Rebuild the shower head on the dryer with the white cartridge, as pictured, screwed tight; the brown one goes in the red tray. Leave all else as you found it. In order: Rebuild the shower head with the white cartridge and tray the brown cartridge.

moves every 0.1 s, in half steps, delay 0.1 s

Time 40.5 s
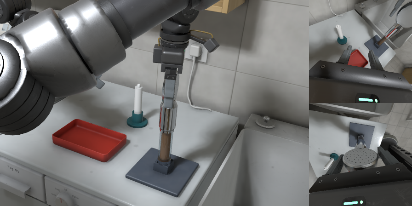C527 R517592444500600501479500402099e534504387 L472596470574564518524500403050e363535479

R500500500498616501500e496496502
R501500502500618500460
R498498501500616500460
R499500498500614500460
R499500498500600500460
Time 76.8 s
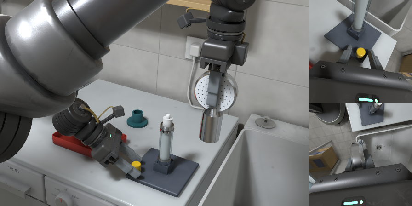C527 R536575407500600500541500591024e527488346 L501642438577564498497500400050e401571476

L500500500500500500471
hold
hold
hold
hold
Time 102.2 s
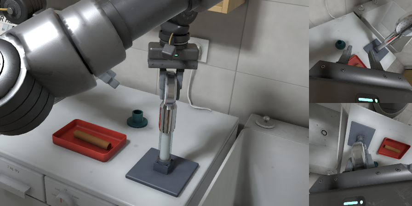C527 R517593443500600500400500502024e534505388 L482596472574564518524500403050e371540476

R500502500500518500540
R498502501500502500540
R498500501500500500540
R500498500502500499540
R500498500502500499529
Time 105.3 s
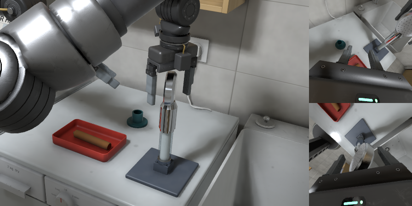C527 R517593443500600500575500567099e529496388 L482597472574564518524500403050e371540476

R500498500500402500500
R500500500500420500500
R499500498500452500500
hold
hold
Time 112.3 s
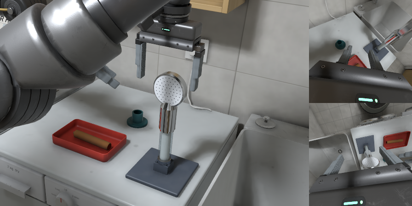C527 R513572419500600500410500543108e531489360 L482597472574564518524500403050e371540476

hold
hold
hold
hold
hold
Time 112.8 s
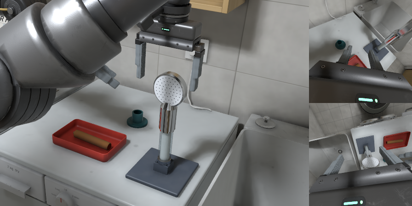C527 R513572419500600500410500543108e531489360 L482596472574564518524500403050e371540476

hold
hold
hold
hold
hold
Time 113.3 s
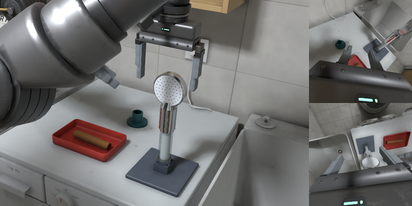C527 R513572419500600500410500543108e531489360 L482596472574564518524500403050e371540476

done
